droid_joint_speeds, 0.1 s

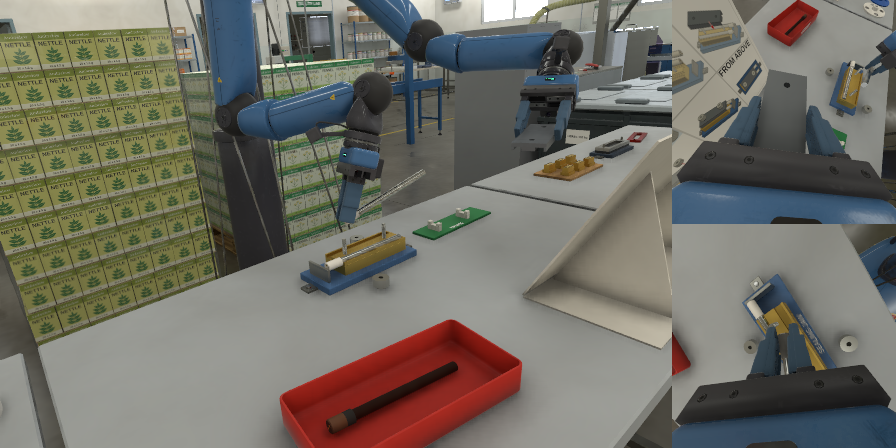R joints 3 -13 115 -20 -110 -48, 317 -302 107, -16 -32 -93, -64 75 -14, 15. L joints -13 42 48 54 -86 92, 625 -93 224, -12 -80 -59, -99 14 0, 58. Torso joints 841. Base. Camera 667 -1016 390, -43 83 -35, 90 43 -8

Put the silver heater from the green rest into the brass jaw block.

[-0.01, -0.02, -0.29, -0.82, 0.04, -1.08, 1.00, 0.00, 0.00, 0.00, 0.00, 0.00, 0.00, 0.52, 0.000, 0.000, 0.000, 0.00]
